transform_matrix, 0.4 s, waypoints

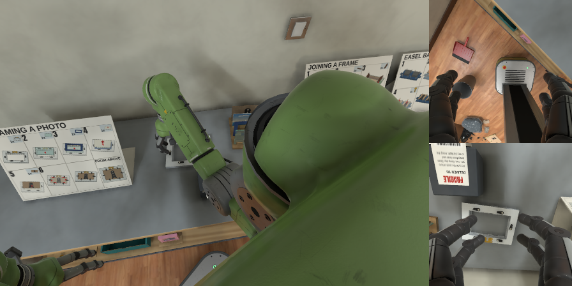R 468 -277 185, -1 1 -100, 55 83 0, 62, tips 18 -43 147, 18 35 147, -18 35 147, -18 -35 147. L 346 176 205, 0 0 -100, 0 -100 0, 126, tips 18 74 147, 18 -74 147, -18 -74 147, -18 74 147. Base. Head -48 55. Camera 80 -54 801, 38 -43 -82, -75 -67 0
right matrix: -0.833 0.554 -0.008 0.468 0.554 0.833 0.009 -0.277 0.011 0.004 -1.000 0.185; gripper: 0.062; thumb: 0.018 -0.043 0.147; index: 0.018 0.035 0.147; middle: -0.018 0.035 0.147; ring: -0.018 -0.035 0.147
left matrix: 1.000 0.000 -0.002 0.346 0.000 -1.000 0.000 0.176 -0.002 0.000 -1.000 0.205; gripper: 0.126; thumb: 0.018 0.074 0.147; index: 0.018 -0.074 0.147; middle: -0.018 -0.074 0.147; ring: -0.018 0.074 0.147
base: 0.000 0.000 0.000
head: -0.841 0.957

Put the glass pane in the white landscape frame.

right matrix: -0.608 0.794 -0.005 0.448 0.794 0.608 -0.002 -0.352 0.001 -0.005 -1.000 0.179; gripper: 0.033; thumb: 0.018 -0.025 0.146; index: 0.018 0.022 0.146; middle: -0.018 0.022 0.146; ring: -0.018 -0.022 0.146
head: -0.839 0.957
